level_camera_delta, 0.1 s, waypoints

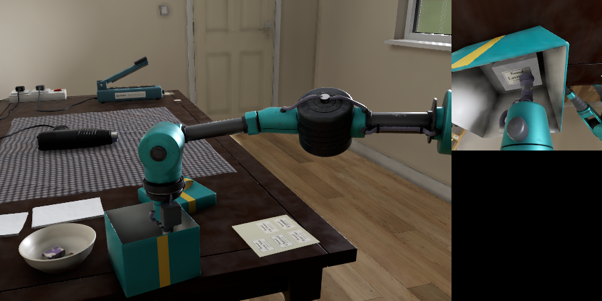R -108 402 675, 0 100 0, 89 0 45, 40. Camera 441, 0 32 95, 100 1 0

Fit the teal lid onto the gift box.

R500447500500500500500
